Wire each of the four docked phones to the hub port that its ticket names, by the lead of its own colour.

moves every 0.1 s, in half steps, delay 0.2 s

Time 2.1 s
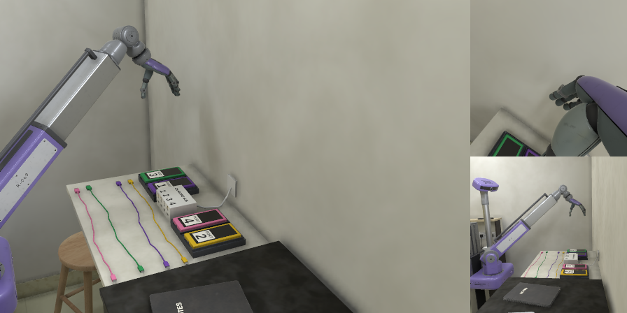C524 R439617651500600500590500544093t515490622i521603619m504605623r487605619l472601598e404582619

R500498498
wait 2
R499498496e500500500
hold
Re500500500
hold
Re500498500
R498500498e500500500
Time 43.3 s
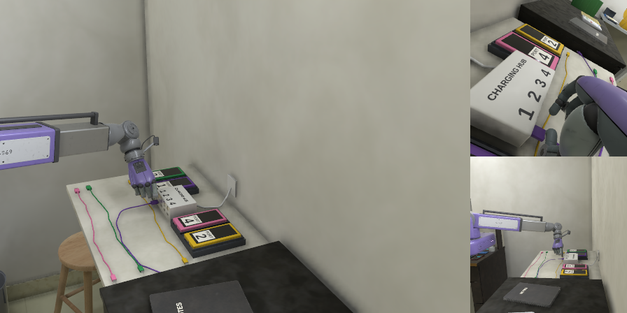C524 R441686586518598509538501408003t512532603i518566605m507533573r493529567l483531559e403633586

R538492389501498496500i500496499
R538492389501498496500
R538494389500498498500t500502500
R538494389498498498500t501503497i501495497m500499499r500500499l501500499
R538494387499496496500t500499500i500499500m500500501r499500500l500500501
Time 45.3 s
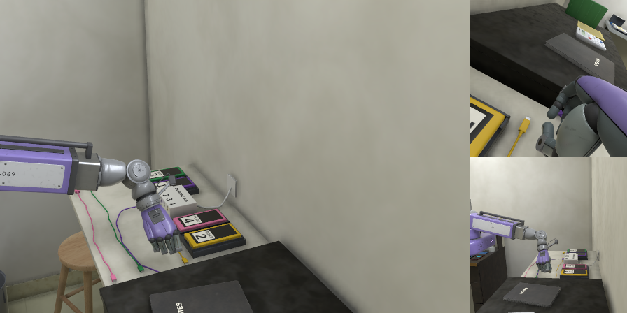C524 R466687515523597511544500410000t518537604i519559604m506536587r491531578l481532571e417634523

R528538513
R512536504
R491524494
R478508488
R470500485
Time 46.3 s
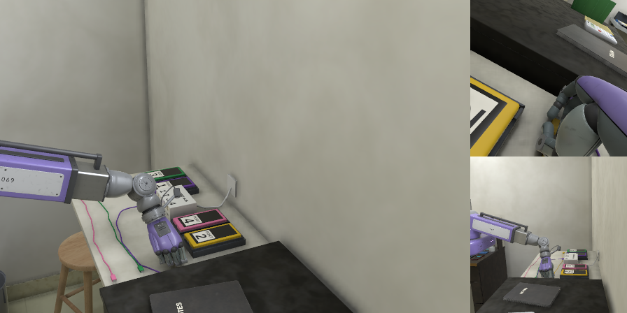C524 R469697516523597511545500411000t518538604i519559604m506536587r491531578l481532571e420642524

R500476502499526506500
R498484502501534508500t500498500i500502500
R498490502503538509500t500495500i499505501
R496494501503538507500t500491501i498508501
R498494502503540507500t500492502
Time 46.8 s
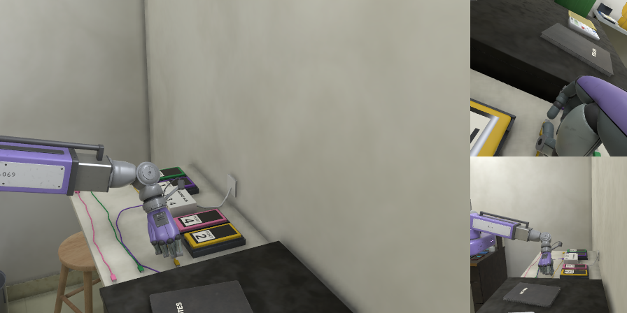C524 R468691516522597508529502404000t518537604i519559604m506536587r491531578l481532571e423636527

R496494499503540509500t500495501
R498494500503538509500t500498499
R496496499503538507500
R496496499505540507500
R496496499505540507500
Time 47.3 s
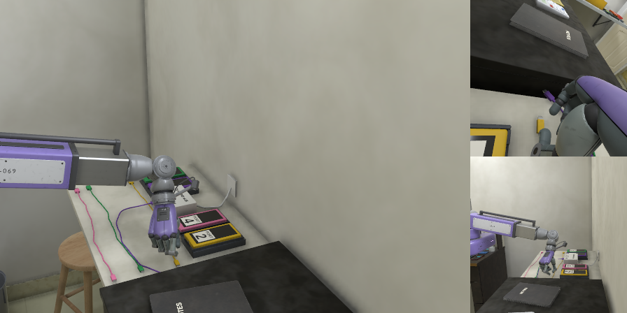C524 R467689516518598504495505400008t518528605i518567605m506536587r491531578l481532571e433634532

R496498499505538507500
R496498499505538505500
R496496499507538505500
R496496499507538505500
R496496499508540503500
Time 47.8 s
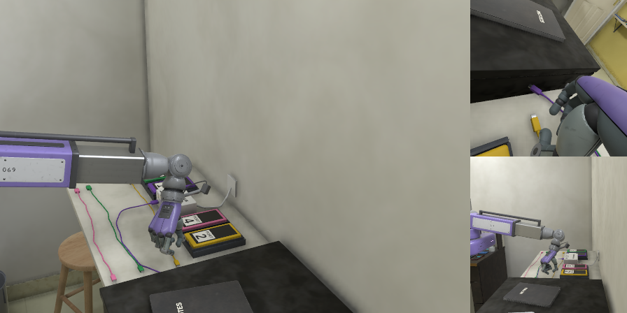C524 R466689516514599502461508408008t518528604i518567605m506536587r491531578l481532571e443633532

R496496499508540503500
R496496499508540503500
R494498499508538503500
R494498499508536501500
R494498499508534501500
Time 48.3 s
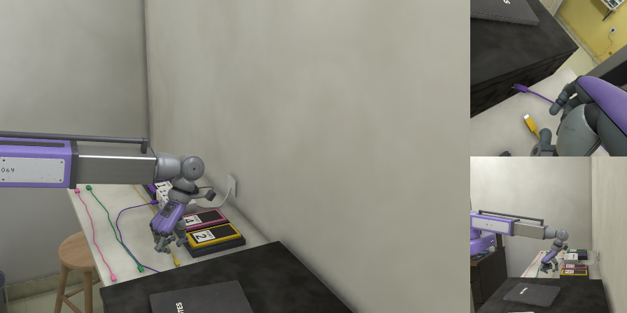C524 R465688517512599504431511428008t518528604i518567605m506536587r491531578l481532571e452631528

R496496499506528501500
R498498498504520501500
R498498498
R498498498502504500500
R498498500
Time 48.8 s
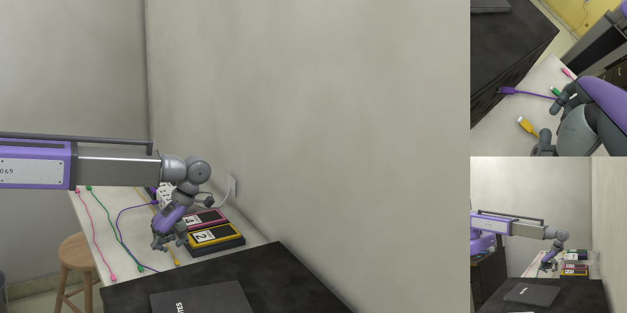C524 R464688517513599506415514450008t518528604i518567605m506536587r491531578l481532571e456630523

hold
hold
hold
R507514495500504500500t500502500i500499500
R515528492500510500500i500498500m500500499r500500499
R515538494500510500500t500504499i501496499m500499497r501500497l501500498
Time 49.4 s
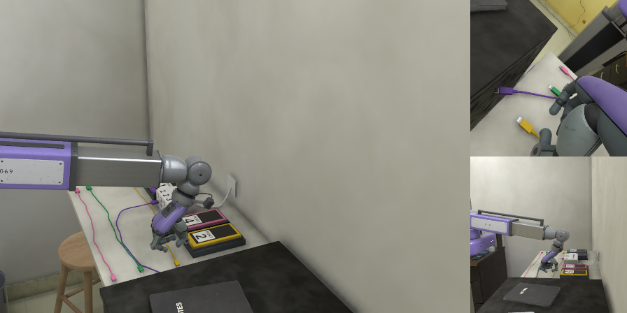C524 R464688517512599507414514451008t518528604i518567605m506536587r491531578l481532571e456630523

R509538497500506500500t499500500i500499500m500500499r501500500l501500500
R502532498t499500500m500500501
R500522498t500499501r500500501
R498514498
R498512498
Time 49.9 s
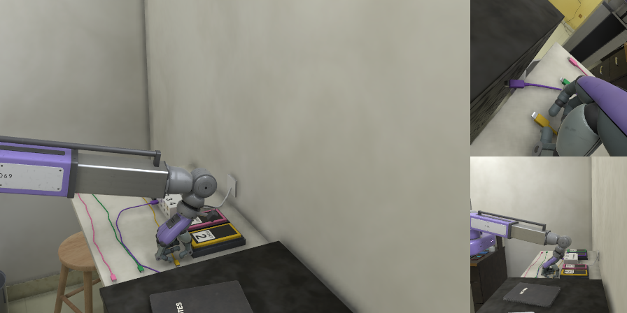C524 R466697516512599506411514456005t517530604i518564605m506536586r492531578l482532570e460638522

R500510498
Rt500502500i500500502
Rt500505500i500498502
R504508499
Rt500505500i500497502
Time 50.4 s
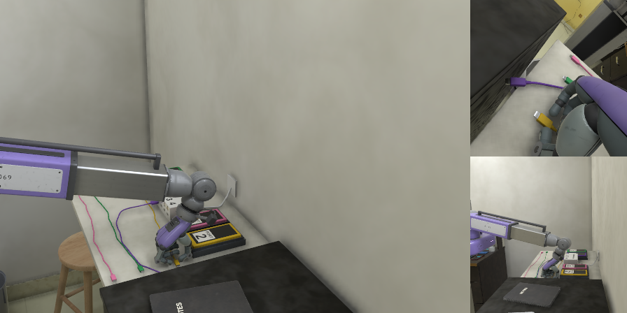C524 R466698516512599505411513457004t518530604i519563602m506536587r492531578l482532570e460640522

R502506500i500497502
Rt500499499i500501502
Rt500502497i500499500m500500498r500500498l501500499
Rt501506496i501497499m500498496r500499496l501499496
Rt501507496i501496499m500498496l502499496
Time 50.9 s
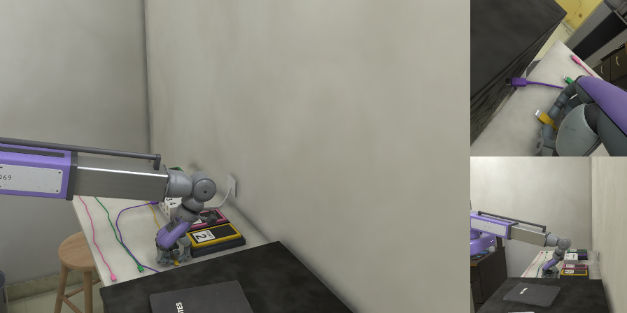C524 R466699516512599505411514457000t518535605i519558602m506536587r492531578l482532570e460640521

Rt501507497i501494499m500498496r500499496l502499496
Rt500507497m500498496r500499496l502500496
R502506498m500498496r500499496l501499496
Ri500494498m501499496r500499496l501499496
Rm501499496r500499496l500499496
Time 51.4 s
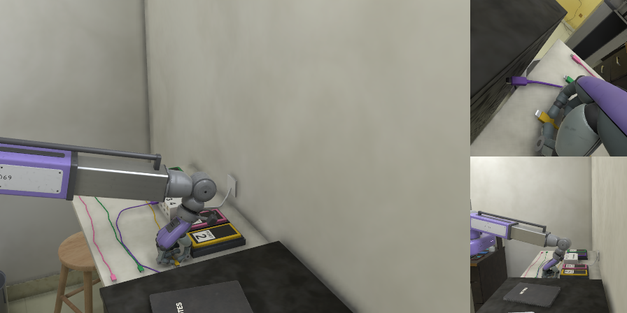C524 R466699516513599505411514457000t518536603i520558602m506534582r492530574l484531565e460640522

R500508500m500499496r500499496
R500508500m500499496r500499496
Rm500499496r500499496l500501498
hold
Rm500500497r500500497
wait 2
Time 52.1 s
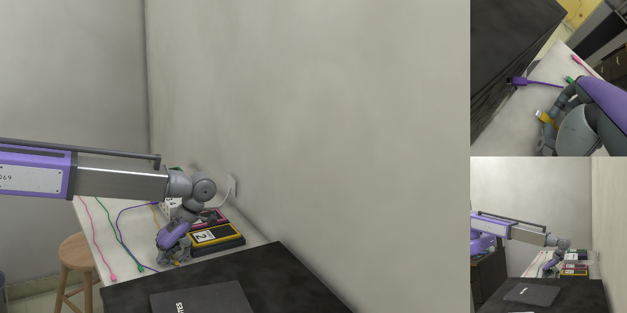C524 R466699516513599505411514457000t518537604i519557602m507531573r492528566l483530558e460640522

R500498500t501507496m500501498r500501498l501500500
R500486500
R500476500i501493497r499501498
R500470500t501508496i502491496r499500498
R498468500500492498500
R496468501502482498500
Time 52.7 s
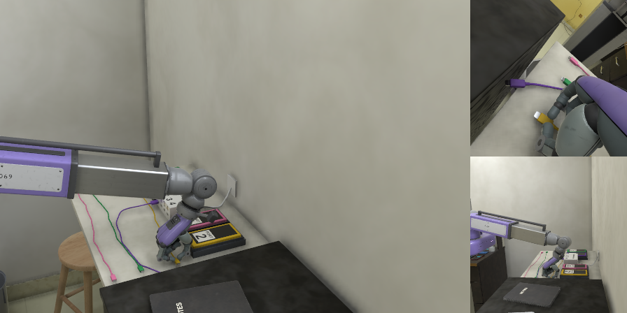C524 R466696516513599506411514456000t518537604i519557603m507532570r492529565l483531557e460638522

R495474503503472496500
R495480505503466494500t501510493i500494496
R493486505503462494500
R493490505503460494500
R493492505503460494500
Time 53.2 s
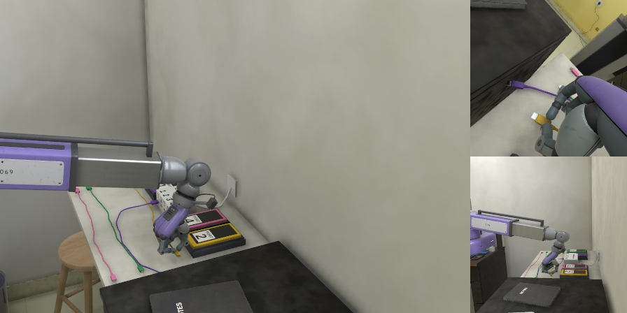C524 R466689517514598510422517439000t518536606i520555602m507532570r492528565l483531557e455632524

R495494507503460494500
R495494505505460495500
R495494505505462495500
R493494505505462495500
R495494507505460497500
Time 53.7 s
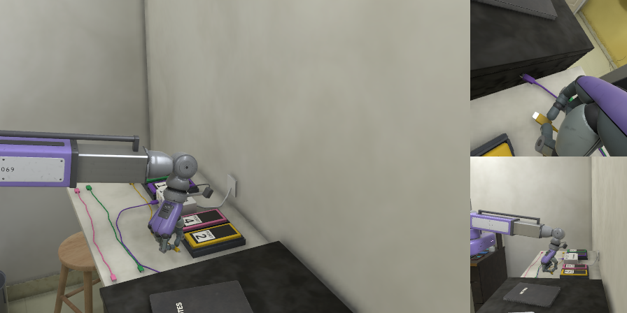C524 R465688519513597519449523417000t518536606i520555602m507532570r492528565l483531557e446629526

R495496507507460497500
R495496505507460497500
R493498505507462497500i501495497
R495498507507460497500
R495500507507460497500
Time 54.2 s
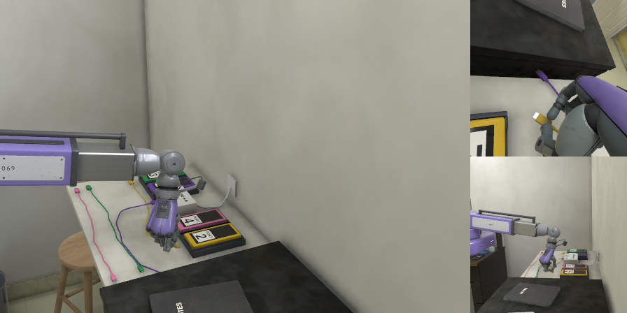C524 R463687521508596526478528406000t518536606i520555602m507532570r492528565l483531557e438627526

R495500507506460499500
R495500507506462499500
R497502508506462499500
R499504508506462499500
R502506511506462501500
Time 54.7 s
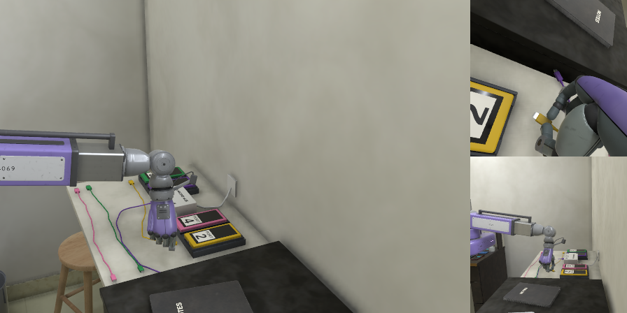C524 R462687524499594533512533406000t518536605i520556602m507532570r492528565l483531557e432627524

R508508511506468501500
R514512512504476501500t501510492
R519516511502486500500
R520516511
R515510506
